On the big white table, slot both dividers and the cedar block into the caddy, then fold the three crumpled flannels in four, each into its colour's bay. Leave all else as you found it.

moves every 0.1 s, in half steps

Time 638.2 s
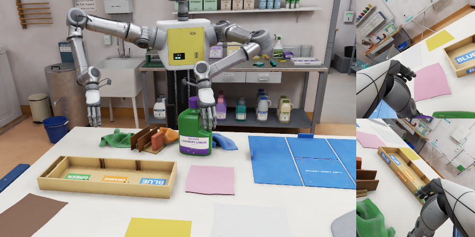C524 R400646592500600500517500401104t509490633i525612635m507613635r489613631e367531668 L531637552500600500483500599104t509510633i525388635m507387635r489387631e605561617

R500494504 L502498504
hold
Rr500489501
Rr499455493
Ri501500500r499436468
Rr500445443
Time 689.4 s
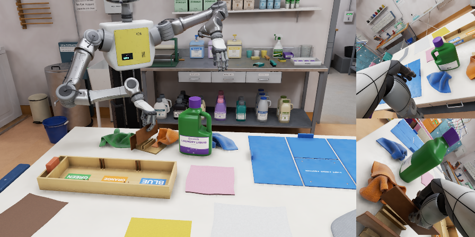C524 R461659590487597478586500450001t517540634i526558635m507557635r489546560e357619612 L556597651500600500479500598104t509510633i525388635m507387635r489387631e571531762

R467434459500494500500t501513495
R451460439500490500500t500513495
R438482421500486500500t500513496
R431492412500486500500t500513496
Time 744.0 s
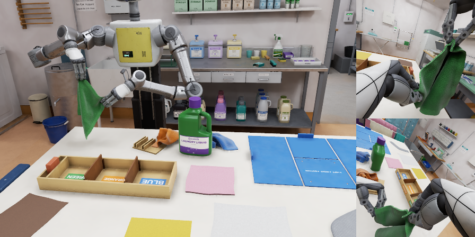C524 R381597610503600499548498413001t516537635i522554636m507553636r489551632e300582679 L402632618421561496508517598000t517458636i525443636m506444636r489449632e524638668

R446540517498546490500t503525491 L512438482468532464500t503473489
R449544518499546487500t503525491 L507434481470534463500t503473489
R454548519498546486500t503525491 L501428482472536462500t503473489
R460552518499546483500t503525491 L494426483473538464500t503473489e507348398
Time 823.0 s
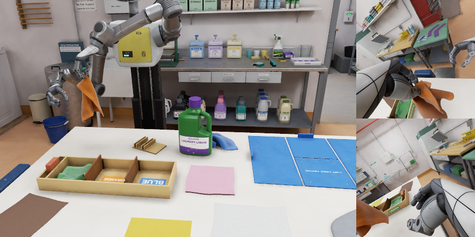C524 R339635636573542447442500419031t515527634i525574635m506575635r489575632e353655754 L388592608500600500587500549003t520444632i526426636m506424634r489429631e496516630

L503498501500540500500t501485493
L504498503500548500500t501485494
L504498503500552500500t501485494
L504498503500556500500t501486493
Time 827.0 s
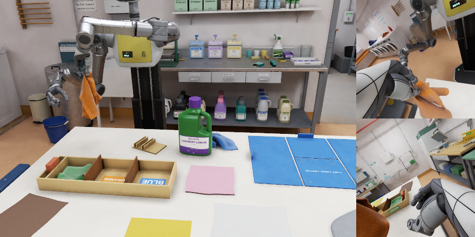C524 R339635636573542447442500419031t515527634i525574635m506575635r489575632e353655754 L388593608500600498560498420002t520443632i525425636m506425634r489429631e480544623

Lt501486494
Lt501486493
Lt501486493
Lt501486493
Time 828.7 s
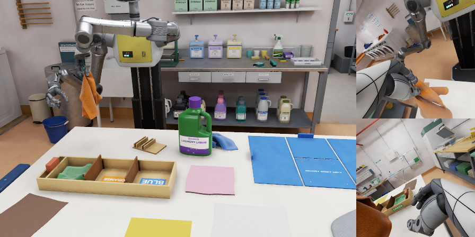C524 R341636630579541454450500414033t515526634i525575635m506576635r489576631e348654748 L389593608499600494553496415002t520443632i525425636m506425634r489429631e478544623

R529508410499458494500e430476395 L502498504487540498500t501486494
R529508402499454494500e434468381 L503498505486544496500t501486494
R533508401499454494500 L503498505484546495500t501486493
R533506401496454493500 L506498506483546493500t501486493
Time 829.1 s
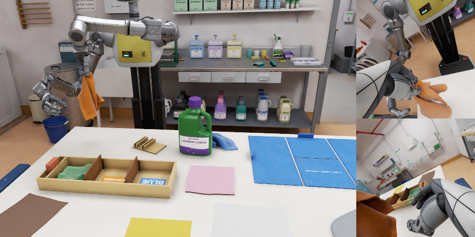C524 R347638611592536482480502402034t515526634i525576635m506576635r489576632e335648725 L388593608498599485524486404002t520443632i525425636m506425634r489429631e471542624

R536506406497456495500 L506498506485544492500t501486493e459486513
R539504416497460495500 L505498504487540493500t501486493
R546506439498470496500 L503498505491530496500t501486494
R553506463499480498500 L503498505494518497500t501486494
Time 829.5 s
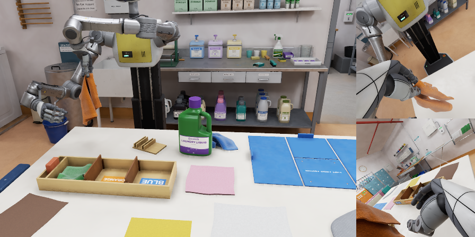C524 R355640595595531508509500400034t515526634i525576635m506576635r489576632e331639699 L388593608496597477496477403002t520443632i525425635m506425634r489429631e466540626

R555508488 L506496506496508497500t501486493
R552506504 Lt501486493
R541506508 Lt501486493
R528502505 Lt501486493
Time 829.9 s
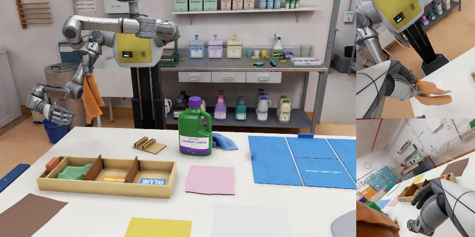C524 R365642594594531512512500401034t515526634i525576635m506576635r489576632e335640698 L389592608497597475493475403002t520443632i525425635m506425634r489429631e465540626

R514500501 Lt501486494
Lt501486494
Lt501486493
Lt501486493
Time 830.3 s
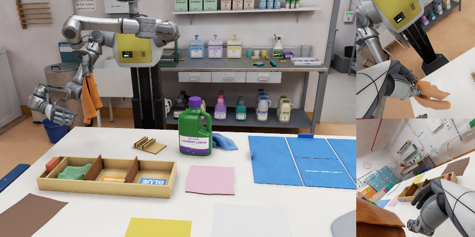C524 R366642594594531512512500401034t515526634i525576635m506576635r489576632e336641698 L388593608497597476493475403002t520443632i525425636m506425634r489429631e465540627

Lt501486493
Lt501486493
Lt501486493
Lt501486494
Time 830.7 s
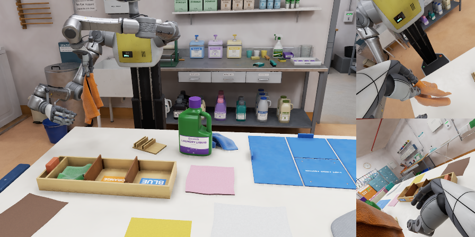C524 R367642594594531512512500401034t515526634i525576635m506576635r489576632e336641698 L389592608497597476493475403002t520443632i525426635m506425634r489429631e465540626

Lt501486494
L505498504498502501500t501486494
Lt501486493
Lt501486493
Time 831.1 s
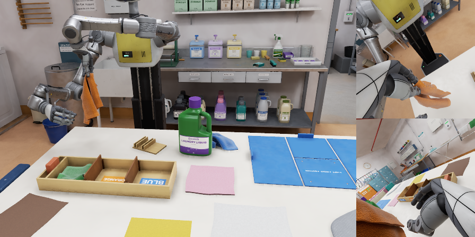C524 R366642594594531512512500401034t515526634i525576635m506576635r489576632e336641698 L389593608496597475492475404002t520443632i525425636m506425634r489429631e466540626

Lt501486493
Lt501486493
Lt501486493
Lt501486493
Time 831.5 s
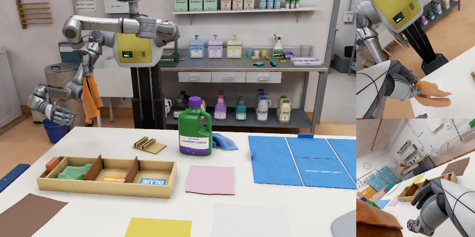C524 R366642594594531512512500401034t515526634i525576635m506576635r489576632e336641698 L389593608496597475492475404002t520443632i525425635m506425634r489429631e466540626

Lt501486494
Lt501486494
Lt501486494
Lt501486493
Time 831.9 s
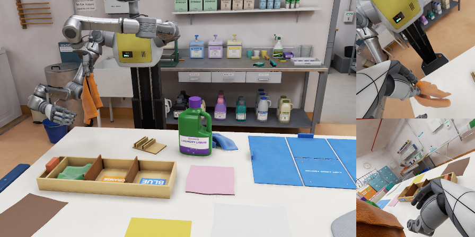C524 R366642594594531512512500401034t515526634i525576635m506576635r489576632e336641698 L389593608496597475492475404002t520443632i525425636m506425634r489429631e466540626

Lt501486493
Lt501486493
Lt501486493
Lt501486493
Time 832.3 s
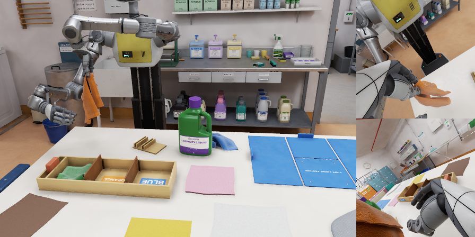C524 R366642594594531512512500401034t515526634i525576635m506576635r489576632e336641698 L389593608496597475492475404002t520443632i525425635m506425634r489429631e466540626

Lt501486493
Lt501486494
Lt501486494
Lt501486494
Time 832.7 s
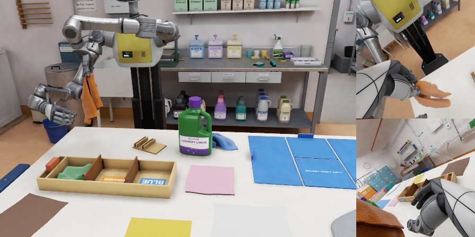C524 R366642594594531512512500401034t515526634i525576635m506576635r489576632e336641698 L389593608496597475492475404002t520443632i525425636m506425634r489429631e466540626

Lt501486493
Lt501486493
Lt501486493
Lt501486493
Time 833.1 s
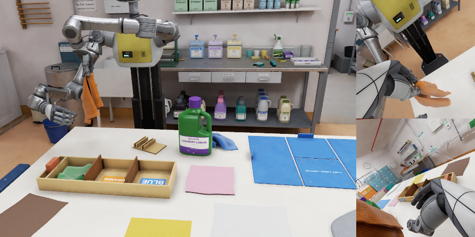C524 R366642594594531512512500401034t515526634i525576635m506576635r489576632e336641698 L389593608496597475492475404002t520443632i525425635m506425634r489429631e466540626

Lt501486493
Lt501486493
Lt501486494
Lt501486494
Lt501486494
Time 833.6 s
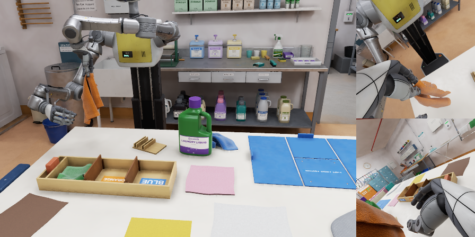C524 R366642594594531512512500401034t515526634i525576635m506576635r489576632e336641698 L389593608496597475492475404002t520443632i525425635m506425634r489429631e466540626

Lt501486493
Lt501486493
Lt501486493
Lt501486493
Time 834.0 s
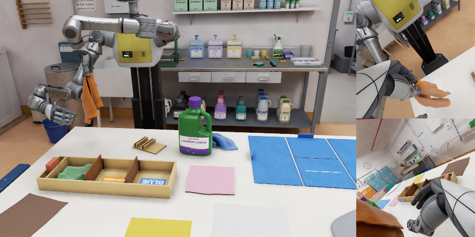C524 R366642594594531512512500401034t515526634i525576635m506576635r489576632e336641698 L389593608496597475492475404002t520443632i525425635m506425634r489429631e466540626

Lt501486493
Lt501486493
Lt501486494
Lt501486494
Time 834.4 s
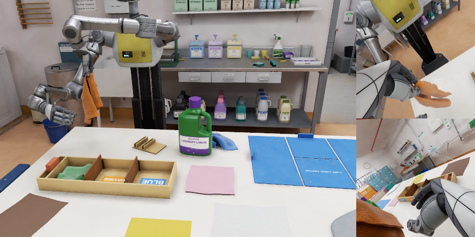C524 R366642594594531512512500401034t515526634i525576635m506576635r489576632e336641698 L389593608496597475492475404002t520443632i525426635m506425634r489429631e466540626

Lt501486494
Lt501486493
Lt501486493
Lt501486493
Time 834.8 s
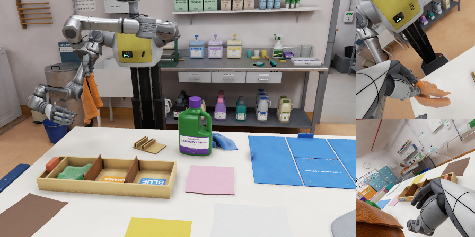C524 R366642594594531512512500401034t515526634i525576635m506576635r489576632e336641698 L389593608496597475492475404002t520443632i525425635m506425634r489429631e466540626

Lt501486493
Lt501486493
Lt501486493
Lt501486494
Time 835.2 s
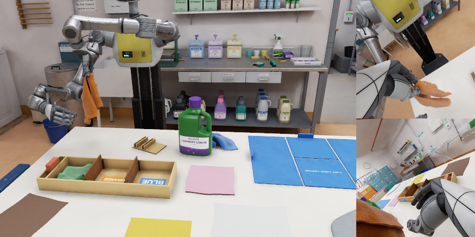C524 R366642594594531512512500401034t515526634i525576635m506576635r489576632e336641698 L389593608496597475492475404002t520443632i525426635m506425634r489429631e466540626

Lt501486494
Lt501486494
Lt501486493
Lt501486493
Lt501486493
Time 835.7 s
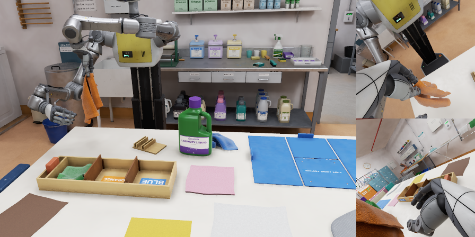C524 R366642594594531512512500401034t515526634i525576635m506576635r489576632e336641698 L389593608496597475492475404002t520443632i525425635m506425634r489429631e466540626

Lt501486493
Lt501486493
Lt501486493
Lt501486494
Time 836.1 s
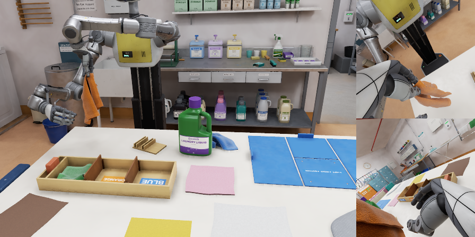C524 R366642594594531512512500401034t515526634i525576635m506576635r489576632e336641698 L389593608496597475492475404002t520443632i525426635m506425634r489429631e466540626

Lt501486494
Lt501486494
Lt501486493
Lt501486493
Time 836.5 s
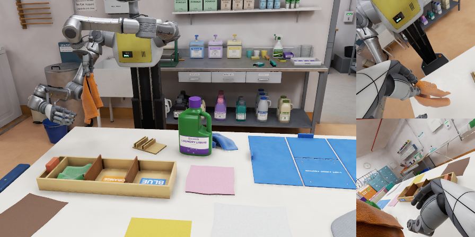C524 R366642594594531512512500401034t515526634i525576635m506576635r489576632e336641698 L389593608496597475492475404002t520443632i525425635m506425634r489429631e466540626

Lt501486493
Lt501486493
Lt501486493
Lt501486493
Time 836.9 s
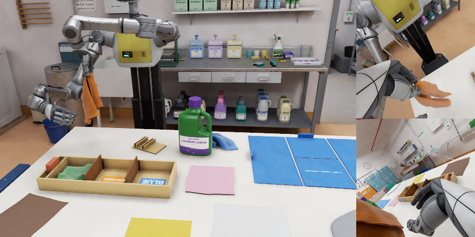C524 R366642594594531512512500401034t515526634i525576635m506576635r489576632e336641698 L389593608496597475492475404002t520443632i525426635m506425634r489429631e466540626

Lt501486494
Lt501486494
L506498503500500504500t501486494
L509498504499500510500t501486493
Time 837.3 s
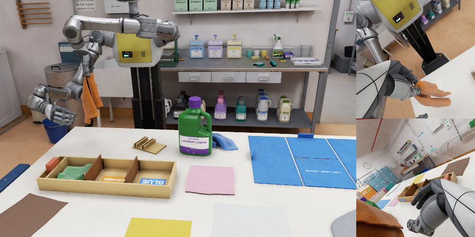C524 R366642594594531512512500401034t515526634i525576635m506576635r489576632e336641698 L389593609495597475492475404002t520443632i525425636m506425634r489429631e466540626

R504498503 L515498503500500516500t501486493
L520498503500500521500t501486493
L522498502499500523500t501486493
L520498503497500524500t501486493
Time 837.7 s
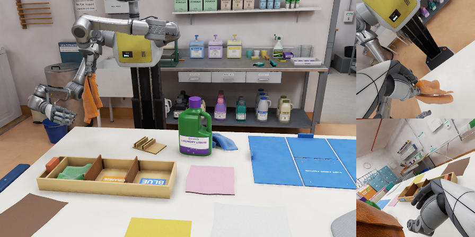C524 R367642594594531512512500401034t515526634i525576635m506576635r489576632e336641698 L391593609483595474496473404002t520443632i525426635m506425634r489429631e477542623

L519500506497500524500t501486493
L518498504498500522500t501486494e551514493
L515498503500500516500t501486494
L511498503501500511500t501486493
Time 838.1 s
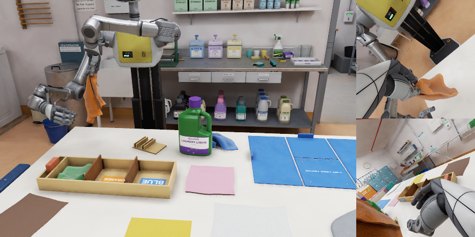C524 R367642594594531512512500401034t515526634i525576635m506576635r489576632e336641698 L394592609468591473501471404002t520443632i525426635m506425634r489429631e488545622

Lt501486493
Lt501486493
Lt501486493
Lt501486493
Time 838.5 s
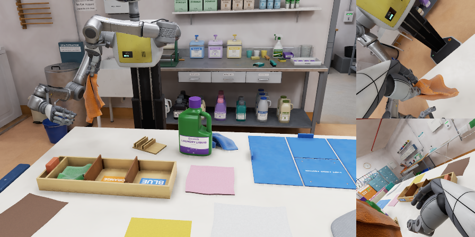C524 R366642594594531512512500401034t515526634i525576635m506576635r489576632e336641698 L394593609467591473501472404002t520444632i525426635m506425634r489429631e490546622

Lt501486493
L504498503t501486493
Lt501486494
Lt501486494
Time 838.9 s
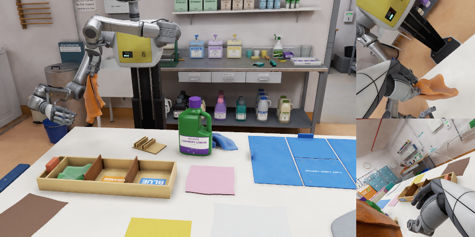C524 R367642594594531512512500401034t515526634i525576635m506576635r489576632e336641698 L394593609467591473501472404002t520444632i525426635m506425634r489429631e490546622

Lt501486493
Lt501486493
Lt501486493
Lt501486493
